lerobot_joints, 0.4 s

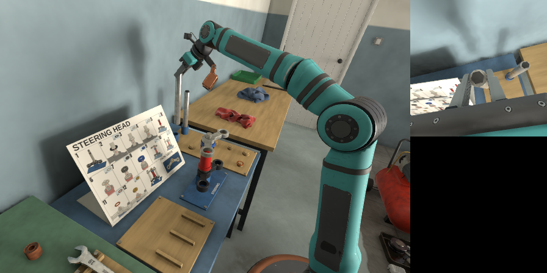R joints 1 11 71 17 62 153, 889 43 384, 58 25 -78, 39 -92 0, 29. Camera 124 575 642, 61 -59 -52, -64 -76 11
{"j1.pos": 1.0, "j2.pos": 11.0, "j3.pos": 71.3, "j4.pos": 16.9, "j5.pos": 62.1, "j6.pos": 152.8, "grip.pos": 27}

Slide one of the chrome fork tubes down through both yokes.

{"j1.pos": -0.8, "j2.pos": 3.7, "j3.pos": 72.6, "j4.pos": 17.6, "j5.pos": 68.2, "j6.pos": 152.0, "grip.pos": 18}
